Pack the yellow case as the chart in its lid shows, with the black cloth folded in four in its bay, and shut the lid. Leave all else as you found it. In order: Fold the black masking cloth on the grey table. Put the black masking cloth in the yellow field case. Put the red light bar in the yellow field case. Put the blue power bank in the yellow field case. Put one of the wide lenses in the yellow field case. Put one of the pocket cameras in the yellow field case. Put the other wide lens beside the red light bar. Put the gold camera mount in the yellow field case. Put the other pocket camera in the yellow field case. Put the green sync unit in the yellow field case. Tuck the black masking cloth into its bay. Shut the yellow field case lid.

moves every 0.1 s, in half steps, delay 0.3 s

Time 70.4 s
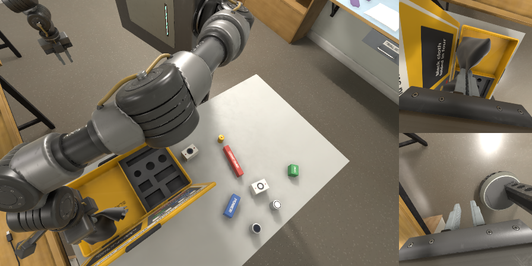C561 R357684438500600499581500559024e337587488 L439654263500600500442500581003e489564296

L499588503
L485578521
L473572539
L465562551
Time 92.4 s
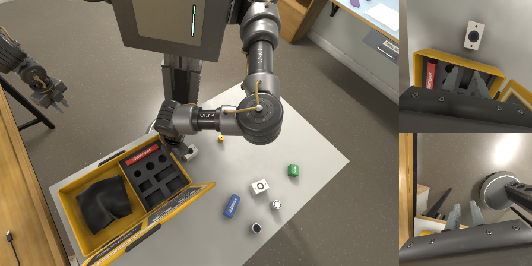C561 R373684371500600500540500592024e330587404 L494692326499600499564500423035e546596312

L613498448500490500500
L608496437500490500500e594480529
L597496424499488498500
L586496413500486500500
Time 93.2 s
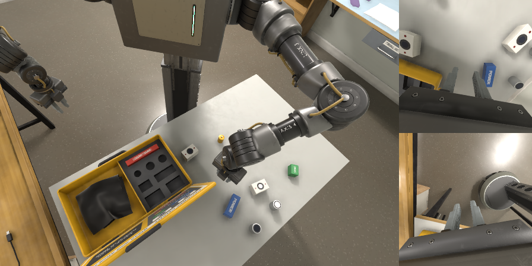C561 R373684372500600500540500592024e330587404 L541690302500600500575500434035e591591320

L502550452497482499500
L498548484
L498530501
L499510503
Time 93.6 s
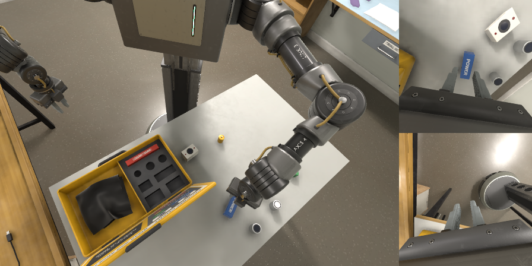C561 R373684372500600500540500592024e330587404 L551694282500600501586501448035e588593319

L500502500500500500500
L498500501
hold
hold
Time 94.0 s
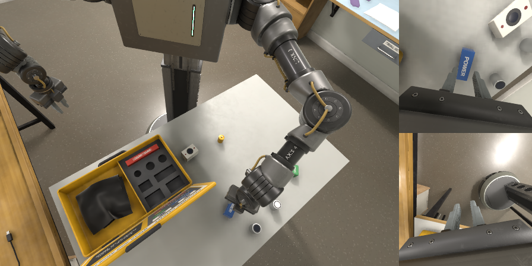C561 R373684371500600500540500592024e330587404 L551701280500600500587500451035e585598319

L500500500500500500517
hold
hold
hold
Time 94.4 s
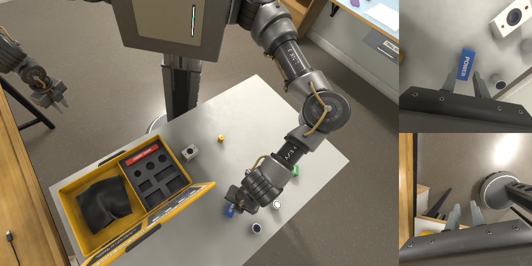C561 R373684371500600500540500592024e330587404 L551701280500600500587500451035e585598319

L500504500
L498526501
L499546503
L499552503
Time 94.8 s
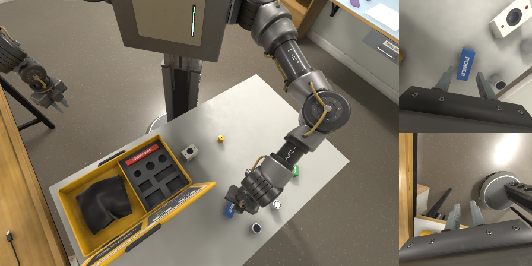C561 R373684371500600500540500592024e330587404 L551701280500600500587500451052e585598319

L500544500
L500526500
hold
L500498500
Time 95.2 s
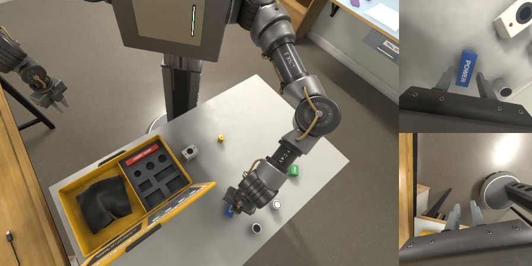C561 R373684371500600500540500592024e330587404 L551709281500600501587500451052e582604319

hold
L500500500500502500460
L500500500500502500460
L500500500500500500460
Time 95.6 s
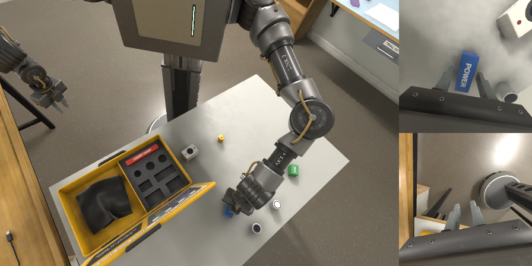C561 R373684371500600500540500592024e330587404 L551712281500600500587500451052e581606319

L500498500500498500466
L500492500
L501470502
L502442506500502500500
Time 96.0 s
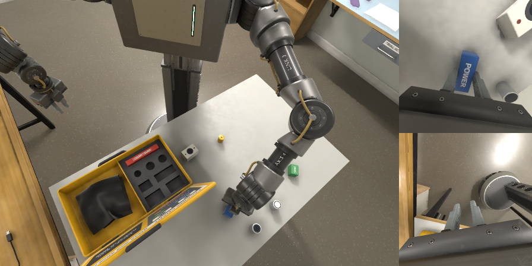C561 R373684371500600500540500592024e330587404 L551713280500600500587500450034e581606319

L509420516500506500500e536440503
L506416532500510500500
L475446562500514500500
L442474586500516500500
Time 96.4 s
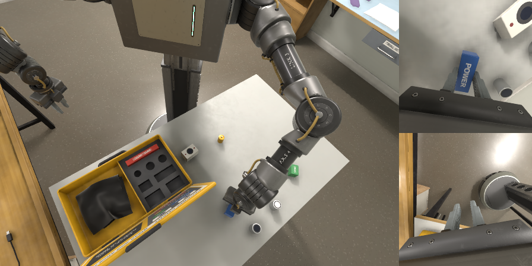C561 R373684371500600500540500592024e330587404 L551708281500600500587500451034e584602319

L421484593502514499500
L412478587503512501500e465490484
L406474583501512502500
L402474579500512500500
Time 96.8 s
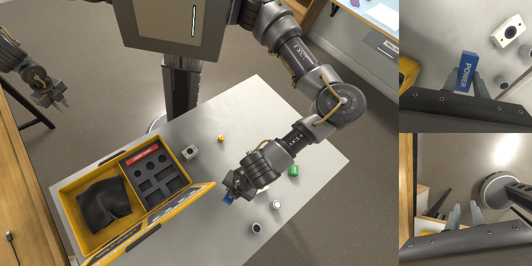C561 R373684372500600500540500592024e330587404 L546694293500600499582499442034e590593320

L394478564502512499500
L390482547502514499500e394494474
L382486522500518500500e381494479
L377490500500518500500e378498487
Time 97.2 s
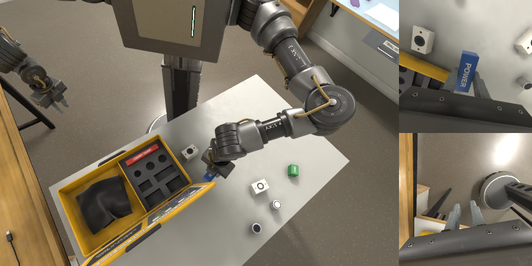C561 R373684371500600500540500592024e330587404 L529690309500600499577499436034e580592316

L379496484501518502500e384502495
L385506473501518502500e391504503
L412532475501516502500e411522508
L442554485498512501500e435538511
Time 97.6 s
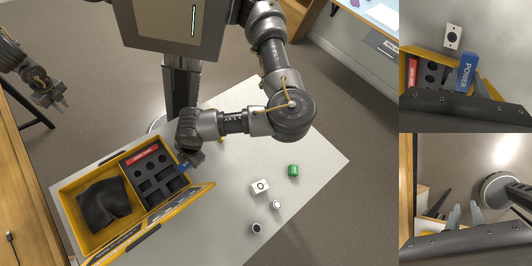C561 R373684371500600500540500592024e330587404 L501687317501600500568499427034e555592312

L474560493e465542510
L497550499e490534506
L507528501
L504508500
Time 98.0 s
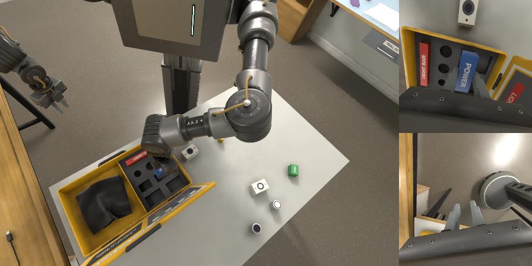C561 R373684371500600500540500592024e330587404 L481693312501600501559500419034e535596313

hold
hold
L500500500
L503504501
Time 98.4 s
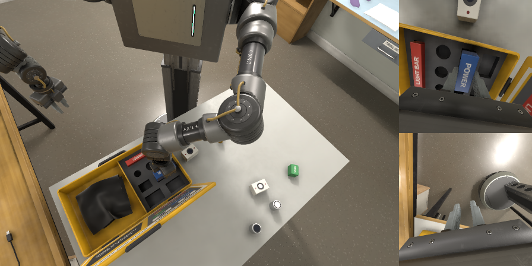C561 R373684371500600500540500592024e330587404 L481700312500600500558500419034e534601314

L503508501
L503510501
L503510501
L501510502
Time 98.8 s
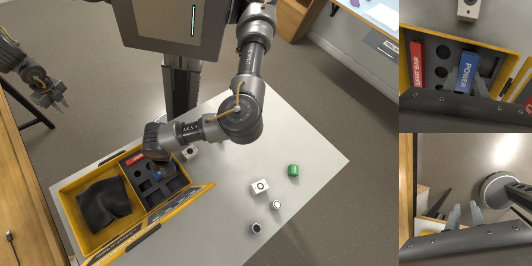C561 R373684371500600500540500592024e330587404 L481700312500600500558500419034e534601314

L500510500
L500510500
L500508500
L502510499
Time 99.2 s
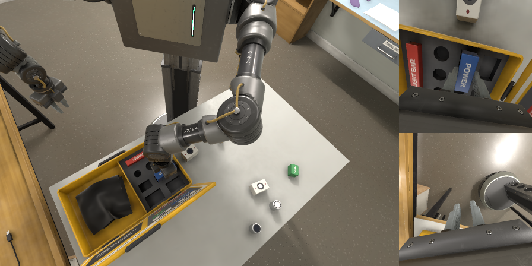C561 R373684371500600500540500592024e330587404 L481703313500600500558500419034e534603315

L502512499
L502512499
L502510499
L502510499
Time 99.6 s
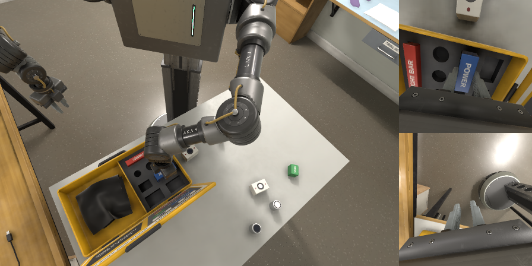C561 R373684372500600500540500592024e330587404 L481705313500600500558500419034e533605315

L502510499
L502510499
L502506499
L502498499
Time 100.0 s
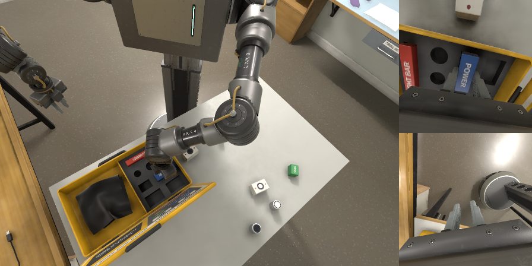C561 R373684372500600500540500592024e330587404 L481708313500600500558500419034e533607315

hold
hold
hold
hold
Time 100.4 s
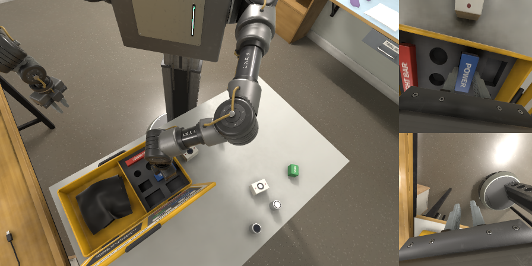C561 R373684372500600500540500592024e330587404 L481709313500600500558500419034e533607316

hold
L502500499500498500521
hold
hold
hold
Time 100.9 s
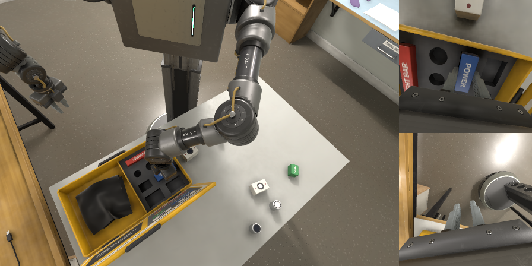C561 R373684371500600500540500592024e330587404 L481709313500600500558500419034e533607316

L502492499
L506466498
L518442497
L550430501500498500500
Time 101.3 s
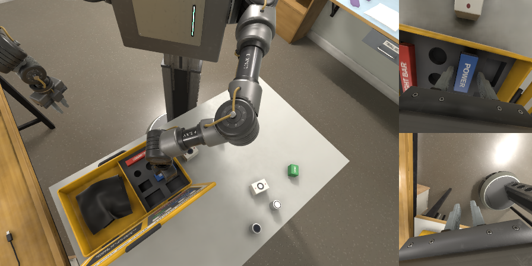C561 R373684371500600500540500592024e330587404 L481708312500600500559500419055e533607316

L581434508
L605460514500496500500e602466491
L620486518502494499500e612480500
L622496519502494499500e618486508
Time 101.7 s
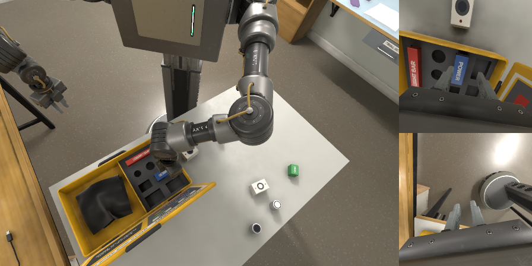C561 R373684371501600500540500592024e330587404 L488696312500600499559500420055e540600313

L621496516502496499500
L623498510500494500500
L620498499500494500500
L617498480502492499500
